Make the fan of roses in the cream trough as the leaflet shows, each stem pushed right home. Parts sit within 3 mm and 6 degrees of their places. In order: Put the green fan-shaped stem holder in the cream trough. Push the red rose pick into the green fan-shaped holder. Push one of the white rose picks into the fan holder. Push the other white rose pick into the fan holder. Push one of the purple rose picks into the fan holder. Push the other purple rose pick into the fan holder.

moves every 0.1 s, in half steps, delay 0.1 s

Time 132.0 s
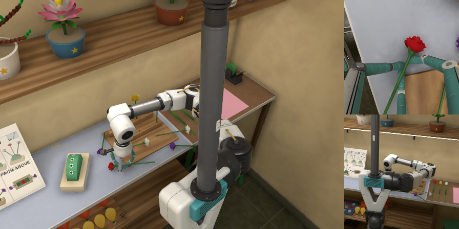C545 R458787453490599509504491600013t500504695i515509699m485508700e536721500

hold
hold
Rt500501500
hold
hold
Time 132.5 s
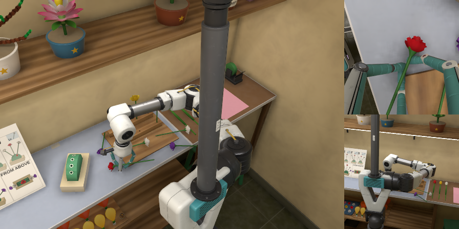C545 R458787453490599509504491600014t500505694i515509699m485508700e536721500

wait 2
Rt500478505i500499500m501500500
Rt500477505m500501500
R501494497
R499492498
R499492498i500501500
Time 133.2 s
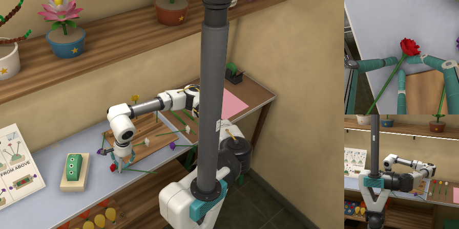C545 R458787453490599509504491600021t500483699i515508699m485509700e536721500

hold
R499496496
hold
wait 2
R504500495500498500500
R507502493
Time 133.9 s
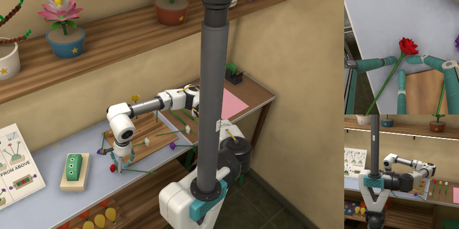C545 R458787453490599509504491600022t500483699i515509699m485509700e536721500

R512502492
R512502492499500503500
R509500492
R507500493
hold
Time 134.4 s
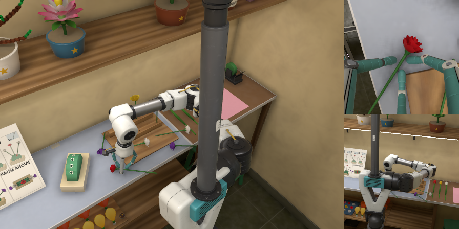C545 R460787452489599509503492600022t500483699i515509699m485509700e537721500

hold
hold
Rt500503501m500499500
Rt500507498
Rt500508498
Rt500508498
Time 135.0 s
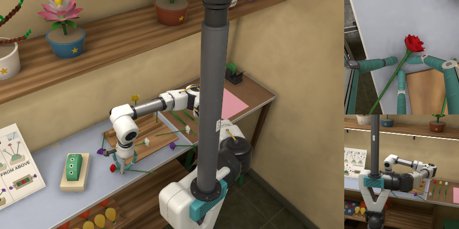C545 R460787452488599509503492600020t500486699i515509699m485509700e538721500

hold
Rt500506499
Rt500506498
Ri500498500
hold
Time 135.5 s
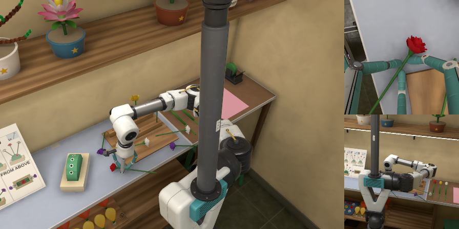C545 R460787452488599509503492600015t500495697i515511699m485510700e538721500

Rt500503499m500498499
hold
hold
R501490497
R501482497
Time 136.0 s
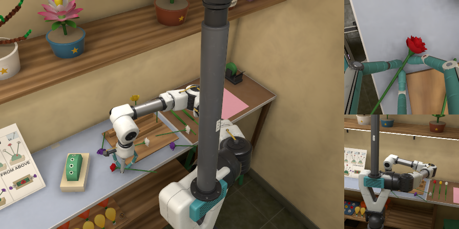C545 R460787452488599509503492600015t500495697i515510700m485510699e538721500

R501476497
R501478497
hold
hold
hold
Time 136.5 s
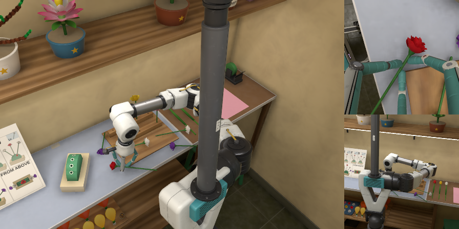C545 R460784452488599509503492600015t500495697i515510700m485510699e537720501

R498496497
hold
hold
R501498497
R501492497
R499466498499500503500
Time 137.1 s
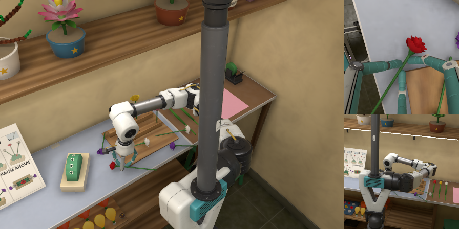C545 R460783452488599509503492600015t500495697i515510700m485510699e537719501

R493434500500498507500
R480404502499496523500
R465388502497492541500e551460518
R453378503494490555500
R446378503494488562500
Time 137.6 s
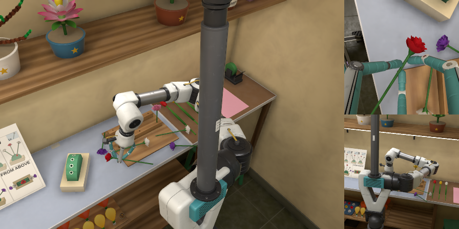C545 R454765452469595506501494600015t500495697i515510700m485510699e543712503

R441380499493488568500
R436384496491486572500
R433388491489486576500
R428392487490484577500
R424396485490486580500
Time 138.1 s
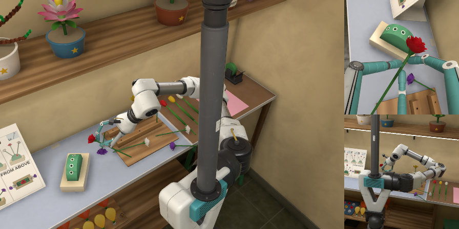C545 R439742451430572497494498600015t500495697i515510700m485510699e555714505

R420402483490486580500
R419414481490486577500
R416428480490488573500
R416452480490490566500
R423478480490492556500
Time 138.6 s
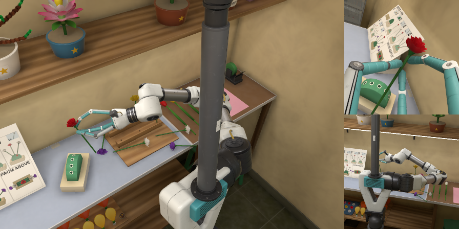C545 R419720447403521484484500599015t500495697i515510700m485510699e560732502

R441506485492494545500
R462526487495496535500
R480526492
hold
R497504495501500504500
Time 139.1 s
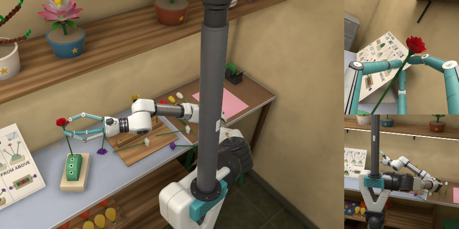C545 R410721445402498481481500598015t500495697i515510700m485510699e558746497

hold
hold
hold
R499504496
R500512493
R500518493
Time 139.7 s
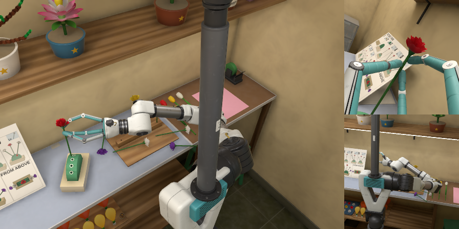C545 R410722445402497481481499598015t500495697i515510700m485510699e558748496

R501520494
R499518496
R501520497
R501518497
R501516497
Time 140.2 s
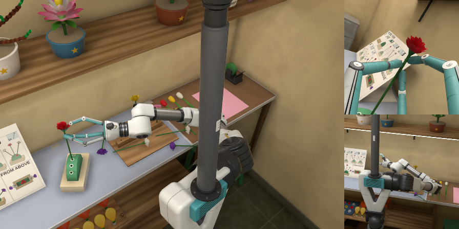C545 R410726445402497481481499598015t500495697i515510700m485510699e560751495

R499510496
hold
hold
hold
hold
R501502497
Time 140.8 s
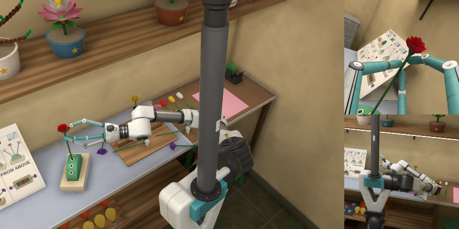C545 R410728445402497481481499598015t500495697i515510700m485510699e560751494

R501506497
R501510497
R499512496
R499512496
R499512496
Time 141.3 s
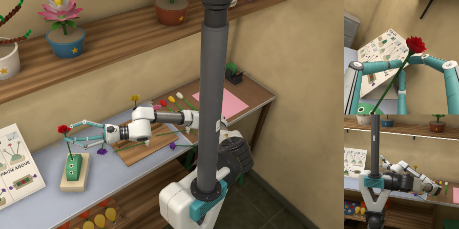C545 R410730445402497481481499598015t500495697i515510700m485510699e560752494

R501512497
R501512497
R499512498
R499510498
R499512496e507492503
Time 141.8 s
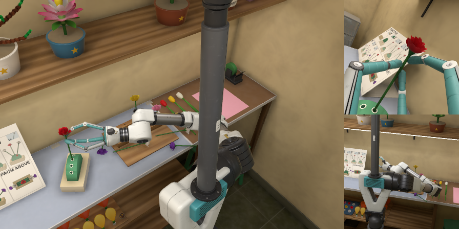C545 R410733445402497481481499598015t500495697i515510700m485510699e561754493

R499512496e507494503
R499512496e507496503
R501510497e506500501
R501508497e506498501
R501504497e506498501
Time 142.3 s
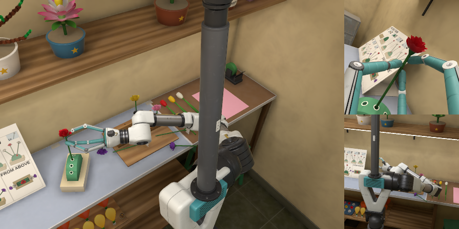C545 R410735445402497481481499598015t500495697i515510700m485510699e562754493

Re504496502
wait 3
Rt500501500i500499500m500499500
Rt500499500i500501500m500501500
Ri501501500m499501500
R501498497t500498500i502501500m498501500
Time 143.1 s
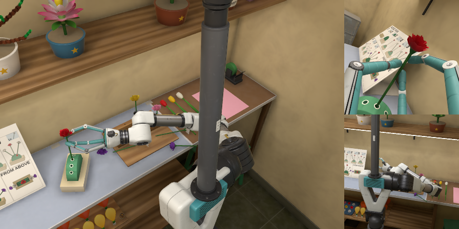C545 R410736445402497481481499598016t500494697i516511700m485511699e562754493

R502498496m498501500
R506498498t500493501i501500500m499500500
R524498503t500492501i499498500m501498500
R548500513498500494500t500493502i498498500m502497500
R572500530488500479500t500496501i498498500
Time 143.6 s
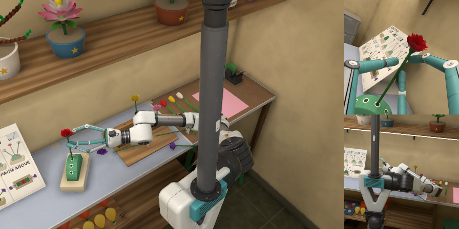C545 R412736445402497481481499598023t500486698i517510700m484510699e563754493

R587500544474500462500
R590496552462502449500
R584492551453504443500
R571490543447508442500
R558494535445514441500
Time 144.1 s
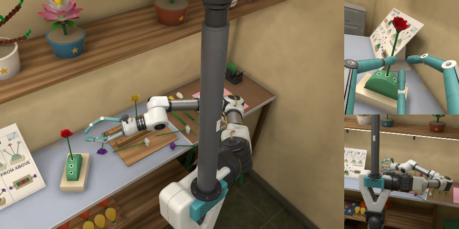C545 R431738457405525480489531594022t500483699i515509700m485508699e582729502

R545498527444518444500
R538504523444524447500t500499500
R532506522445530448500
R529508524447536449500
R527506525451540451500e486460507
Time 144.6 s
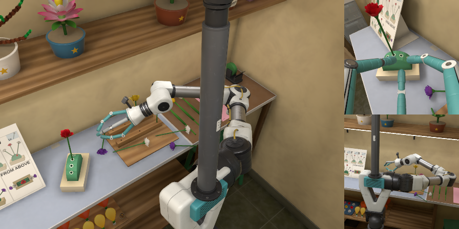C545 R440741463417552480523564573022t500482699i515509700m485508699e583720503

R527506528454544451500
R528506529457550452500
R527506532460554452500
R529504531464558455500
R531506530468560457500
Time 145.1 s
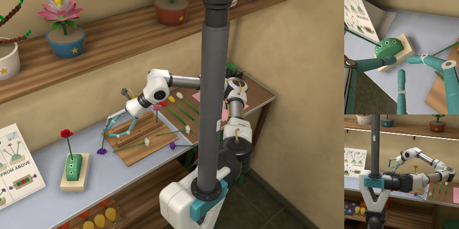C545 R447744470433573487566567535022t500482699i515509700m485508699e578712505

R531506527469562458500
R532508529472564459500
R531510527473566461500
R532514524475568461500
R532518522478570462500
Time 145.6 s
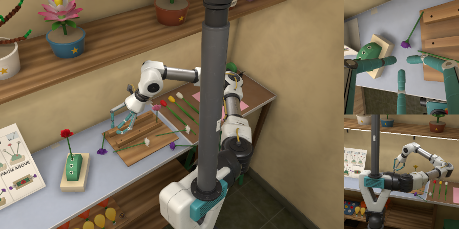C545 R455747477453588496587546486022t500482699i515509700m485508699e571705506

R531522520481572462500e467472501
R531530517484572463500
R529536514487572463500
R528544509489572464500
R526550509492570464500
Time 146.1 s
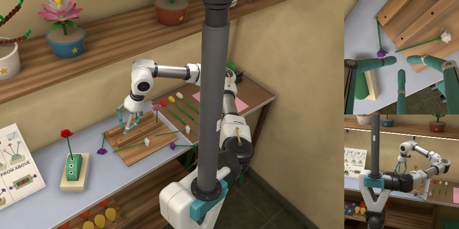C545 R463755482478597503576519438022t500482699i515509700m485508699e562701505

R525550507495568465500
R525550507497564468500
R525546507502556472500
R523544506505548475500
R519542504505538482500
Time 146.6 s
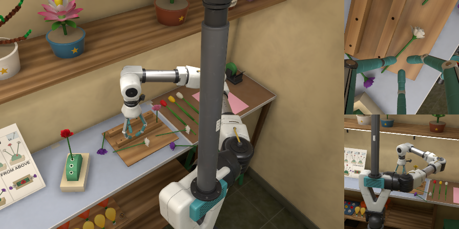C545 R470766484502600505544504411022t500482699i515509700m485508699e553702505

R516542501504528488500
R510530500503516493500
hold
hold
R499498498502500499500
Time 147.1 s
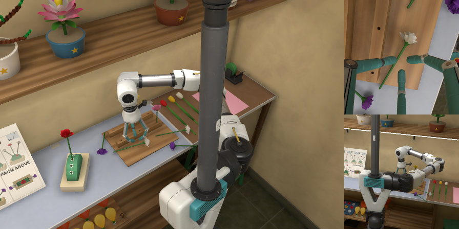C545 R473772485508599506533503406022t500482699i515509700m485508699e552704505

hold
hold
R502512496508498502500
R505528494515498504500
R508542494517498503500
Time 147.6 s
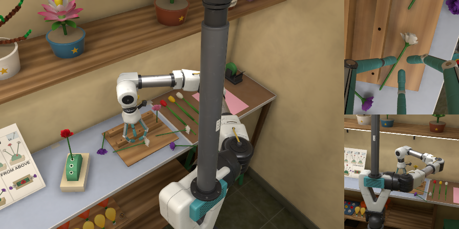C545 R473774485508599510534507406022t500482699i515509700m485508699e551704505

R506546498514498503500e506510501
R506546501
R502542503
R503534501
R501528502
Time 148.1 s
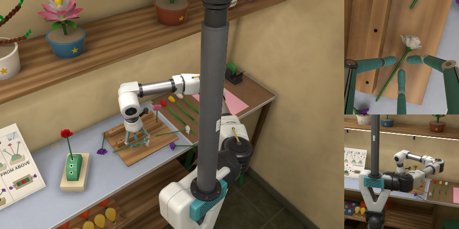C545 R474782486507598516534513407022t500482699i515509700m485508699e552706505

hold
R502506499
hold
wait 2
Rt500506499
hold
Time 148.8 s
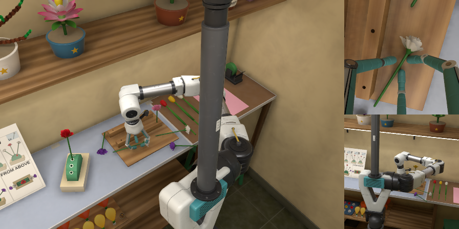C545 R474785486507598516534513407022t500483699i515509700m485508699e552708505

Rt500506499
Rt500506499
Rt500506499
Rt500506499
Rt500506498
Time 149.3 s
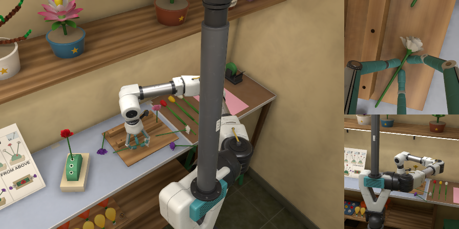C545 R474785486507598516534513407016t500492698i515509700m485509699e552708505

Rt500506498
Rt500504499m500498500
Ri500498499
hold
hold
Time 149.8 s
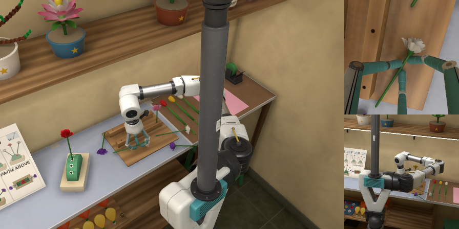C545 R474785486507598516534513407015t500495697i515510700m485510700e552708505

R499482498
R499466498
R499454498
R501452497
R501456497
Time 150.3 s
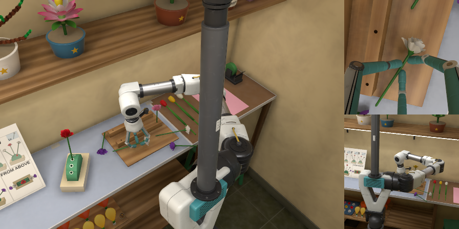C545 R474780486507598516534513407015t500495697i515510699m485510700e552705505

R501464497
R501476497
hold
hold
hold
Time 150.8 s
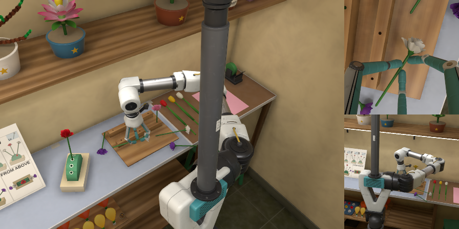C545 R474775486507598516534513407015t500495697i515510699m485510700e552703505

R493484483499482503500
R486470469497464507500
R479456452498444511500
R476450444499430513500
R472446439502422513500
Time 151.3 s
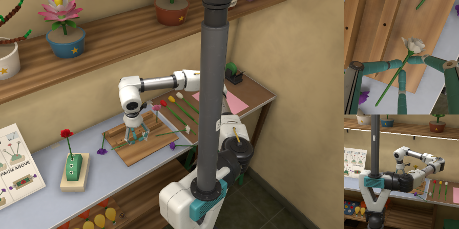C545 R471771481499599516553514416015t500495697i515510699m485510700e553701505

R468444437503420515500e507478500
R466444436506420515500
R464444437510420518500
R464446437513420518500
R464448437515422519500
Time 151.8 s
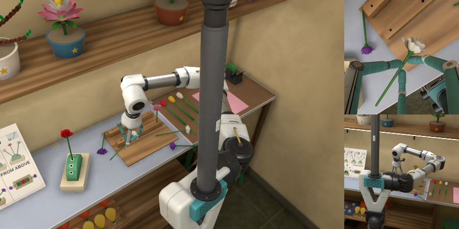C545 R463759469480597514588524459015t500495697i515510699m485510700e553697505

R462448439518422519500
R459448441519422521500
R456450440522424521500
R456452440526426523500e499488498
R453456440527426525500
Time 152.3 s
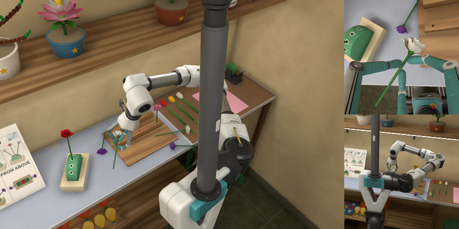C545 R453748456459591509591539516015t500495697i515510699m485510700e550695504

R452456441530428526500
R448458443531430527500
R447460444535432529500
R446464443536432531500
R447464444540434533500
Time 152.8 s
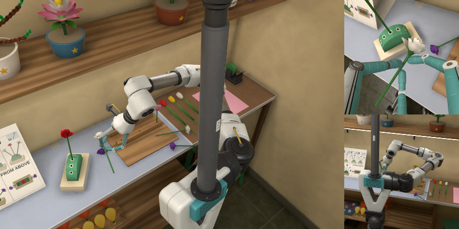C545 R441739444439580503561544566015t500495697i515510699m485510700e547694503

R446468447541436535500
R447470449542438536500e497510499
R449474450543440538500e501514502
R451478454545442540500e504518502
R452484455544444542500e507526503
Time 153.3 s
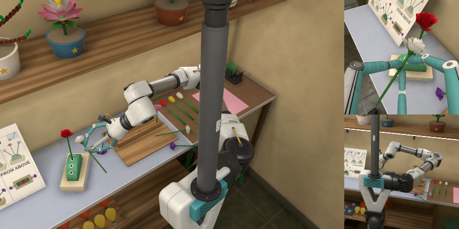C545 R429732434422562493514528595015t500495697i515510699m485510700e545695503

R453490460545446544500
R455496463545450547500
R457500466546452549500
R459508470543458548500
R463512475540462548500
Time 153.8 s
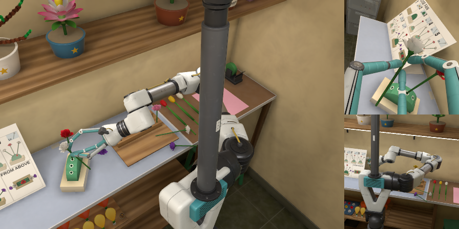C545 R418729425411540478474494596015t500495697i515510699m485510700e545703504

R469516480535470544500
R474520487532476539500
R481524494526482531500
R486528500522486524500
R491522501513492515500
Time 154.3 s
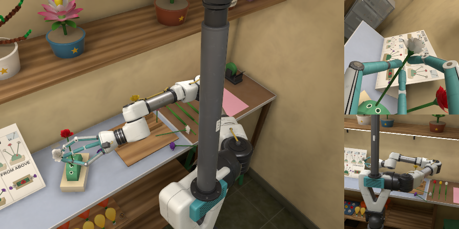C545 R413732422408521468462465585015t500495697i515510699m485510700e546711504

hold
hold
hold
hold
R498504501502500499500
R498510504
